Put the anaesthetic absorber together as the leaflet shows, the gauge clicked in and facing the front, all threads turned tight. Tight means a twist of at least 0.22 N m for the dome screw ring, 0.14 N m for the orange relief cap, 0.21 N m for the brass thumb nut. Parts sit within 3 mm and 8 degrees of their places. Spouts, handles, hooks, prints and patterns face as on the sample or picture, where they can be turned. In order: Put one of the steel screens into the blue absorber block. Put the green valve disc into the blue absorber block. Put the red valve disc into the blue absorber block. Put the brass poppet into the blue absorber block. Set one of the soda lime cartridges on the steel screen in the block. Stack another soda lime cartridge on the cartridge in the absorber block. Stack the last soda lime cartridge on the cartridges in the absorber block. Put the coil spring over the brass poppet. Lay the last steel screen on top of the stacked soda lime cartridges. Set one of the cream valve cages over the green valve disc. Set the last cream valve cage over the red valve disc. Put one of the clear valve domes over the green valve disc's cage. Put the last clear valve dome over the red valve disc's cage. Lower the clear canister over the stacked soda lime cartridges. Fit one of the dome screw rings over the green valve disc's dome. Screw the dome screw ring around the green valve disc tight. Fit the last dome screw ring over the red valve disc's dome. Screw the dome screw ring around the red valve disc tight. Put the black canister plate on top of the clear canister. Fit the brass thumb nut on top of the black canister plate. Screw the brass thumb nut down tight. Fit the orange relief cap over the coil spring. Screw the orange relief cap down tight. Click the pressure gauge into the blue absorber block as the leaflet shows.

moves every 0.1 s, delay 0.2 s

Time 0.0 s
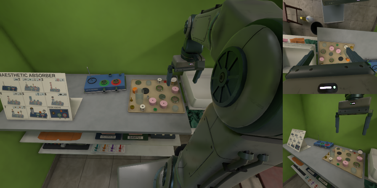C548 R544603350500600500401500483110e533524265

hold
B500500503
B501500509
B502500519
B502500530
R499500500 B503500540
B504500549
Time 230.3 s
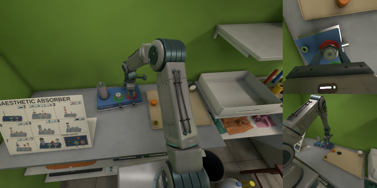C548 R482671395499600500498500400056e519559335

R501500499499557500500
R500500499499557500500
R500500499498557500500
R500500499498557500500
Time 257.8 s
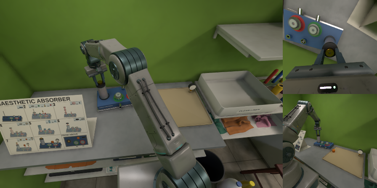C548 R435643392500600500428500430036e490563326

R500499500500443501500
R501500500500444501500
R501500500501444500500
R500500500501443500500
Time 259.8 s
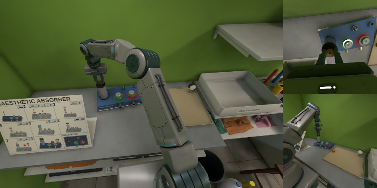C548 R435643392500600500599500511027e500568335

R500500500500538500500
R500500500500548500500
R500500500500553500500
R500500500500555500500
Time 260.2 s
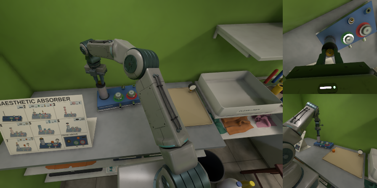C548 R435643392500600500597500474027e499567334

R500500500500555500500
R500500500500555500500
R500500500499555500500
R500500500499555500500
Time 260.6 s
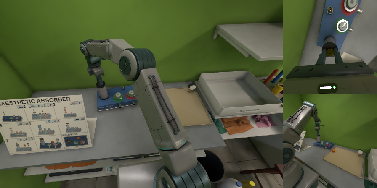C548 R435643392500600500552500414027e496565331

R500500500500555500500
R500500500500555500500
R500500500499555500500
R500500500499555500500
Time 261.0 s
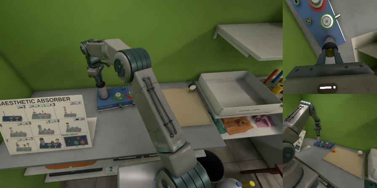C548 R435643392500600500477500403027e493564328

R500501500499555500500
R500501500500555500500
R500501500500556500500
R500501500500556500500
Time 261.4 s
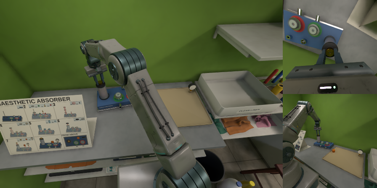C548 R435643392500600500415500447026e489563325

R500501500499555500500
R500501500499555500500
R500501500500555500500
R500501500500555500500
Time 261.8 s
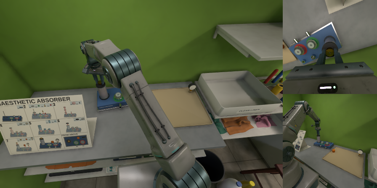C548 R435643392500600500402500522026e485563322

R500501500500555500500
R500501500499555500500
R500501500499555500500
R500501500499555500500
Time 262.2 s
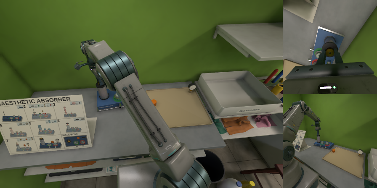C548 R435643392500600501446499584026e481564319

R500501500500552499500
R500501500499546499500
R500501500499533500500
R500501500500516500500
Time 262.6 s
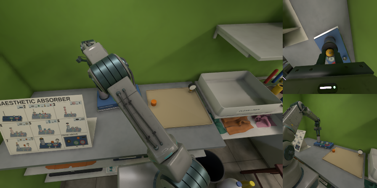C548 R435643392500600500518500598026e478565317

hold
hold
R500501500500500500510
R500501500500500500509
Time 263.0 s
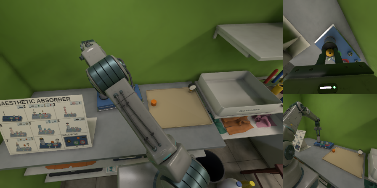C548 R435643392500600500539500592026e476565316

hold
hold
R500499500500497500500
R500499500500484500500
R500500500500470500500
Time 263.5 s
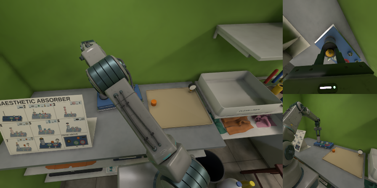C548 R435643392500600500539500592035e476566316

R501500500500457501500
R501500500500449501500
R501499500501445500500
R500500500501445500500
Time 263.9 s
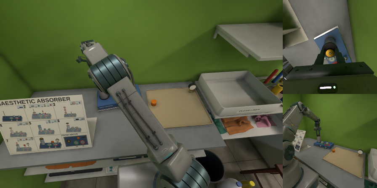C548 R435643392500600500503500600035e478565317

R500500500501445500500
R501500500500445500500
R500499500500445500500
R500499500500445500500
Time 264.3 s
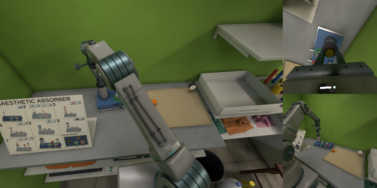C548 R435643392500600501432500573035e482564320

R500500500500445500500
R500500499500445500500
R500500500500445500500
R501500500500445500500
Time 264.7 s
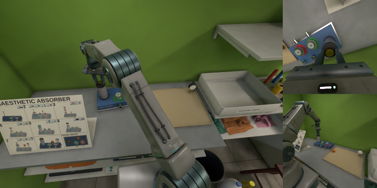C548 R435643392500600500400500504035e486563323

R501500500500445501500
R500500500501445501500
R500499500501445500500
R500500500500445500500
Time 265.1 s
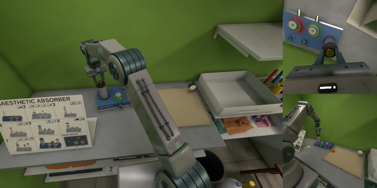C548 R435643392500600500426500433035e490564326

R501500500500445500500
R501500500500445500500
R500499499501445500500
R500500500500445500500
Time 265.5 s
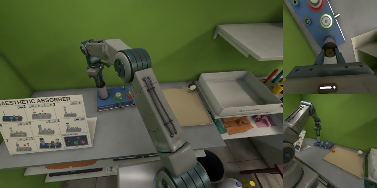C548 R435643392500600500494500400035e493564329

R500501500500444500500
R501500500500445500500
R500499500500445501500
R500499500500446501500
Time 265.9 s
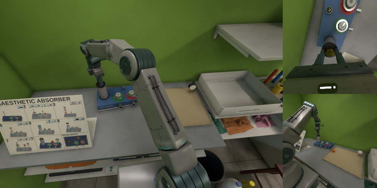C548 R435643392500600500566499425035e496566332

R500501500500451500500
R500500500501460500500
R500500500501476500500
hold
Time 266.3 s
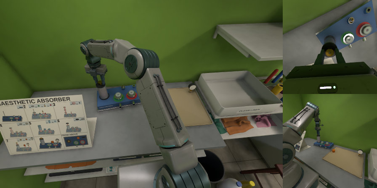C548 R435643392500600499599500490035e499567335

hold
hold
R500499500500500500465
hold
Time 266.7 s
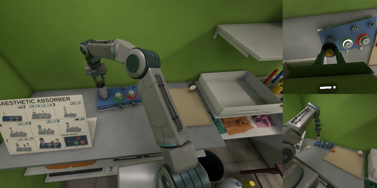C548 R435643392500600500599500511035e500568335

hold
hold
R500500500500503500500
R500500500500515500500
R500500500500530500500
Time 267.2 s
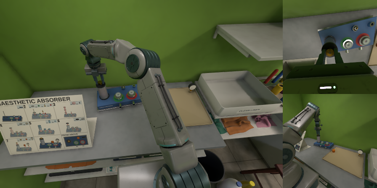C548 R435643392500600500599500511027e500568335

R500500500499543500500
R500500500499551500500
R500500500500555500500
R500500500500555500500
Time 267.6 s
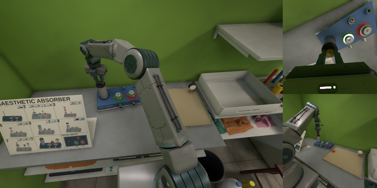C548 R435643392500600500597500475027e499567334

R500500500500555500500
R500500500500555500500
R500500500499555500500
R500500500499555500500
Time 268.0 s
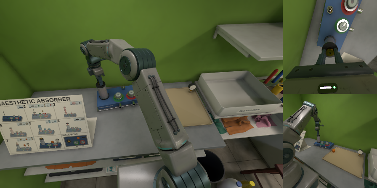C548 R435643392500600500552500414027e496565331

R500500500499555500500
R500500500499556500500
R500500500499556500500
R500500500499555500500
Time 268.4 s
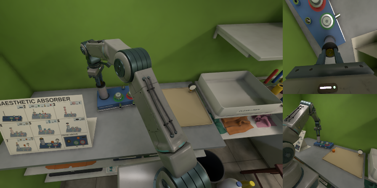C548 R435643392500600500477500403027e492564328

R500500500499555500500
R500500500499555500500
R500500500499555500500
R500501500499555500500
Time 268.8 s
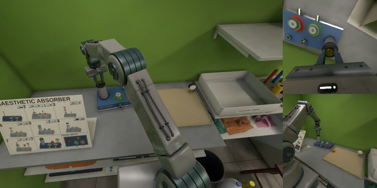C548 R435643392500600501415500447027e488563325

R500501500499555500500
R500501500499555500500
R500501500500556500500
R500501500500556500500
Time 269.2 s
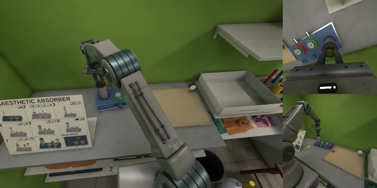C548 R435643392500600500402500522027e484563322

R500501500500555500500
R500501500499555500500
R500501500499555500500
R500501500499554500500
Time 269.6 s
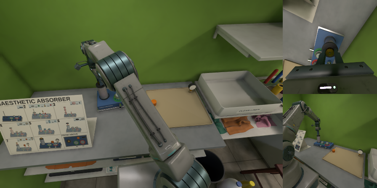C548 R435643392500600500446500584027e481564319

R500501500499549499500
R500501500499540499500
R500501500500524500500
R500501500500510500500
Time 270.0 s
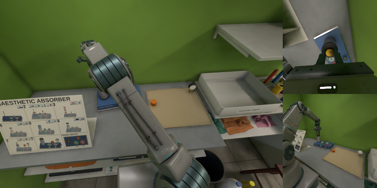C548 R435643392500600500518500598027e477565317

hold
hold
R500501500500499500510
R500501500500499500508
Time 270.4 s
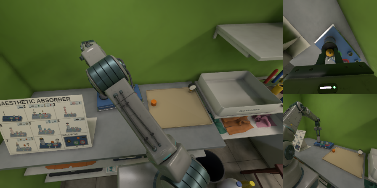C548 R435643392500600500539500592027e476565316

R500500500500497500500
R500499500500485500500
R500499500500470500500
R500500500500456500500
